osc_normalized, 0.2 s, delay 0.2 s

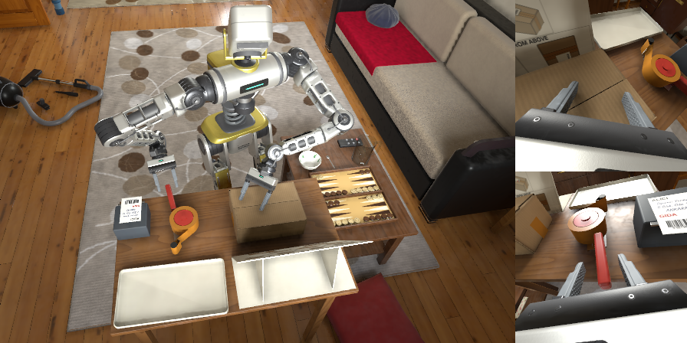R 97 -385 61, 85 -13 -52, -15 -99 0, 60. L 364 -143 120, 37 -65 -66, -87 -49 0, 80. Base. Camera 1025 -552 1215, -54 35 -76, 50 86 4

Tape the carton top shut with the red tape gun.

[0.143, -0.025, -0.149, 0.000, 0.000, 0.000, -0.09, 0.000, 0.000, 0.000, 0.000, 0.000, 0.000, -0.46, 0.000, 0.000, 0.000]
